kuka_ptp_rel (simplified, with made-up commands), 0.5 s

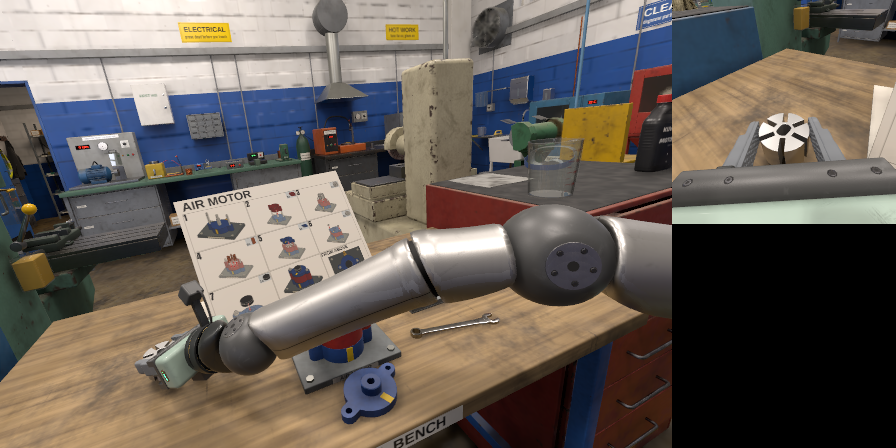R joints 25 72 12 43 65 -18 109, 884 -373 49, 78 -53 -33, -56 -83 0, 55. Torso joints 464. Base. Camera 623 102 377, -11 -95 -29, -98 15 -11

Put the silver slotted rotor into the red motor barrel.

PTP_REL {A1 -1.26, A2 -11.59, A3 -0.32, A4 24.39, A5 -8.87, A6 -15.14, A7 17.76}
GRIP(45.2)
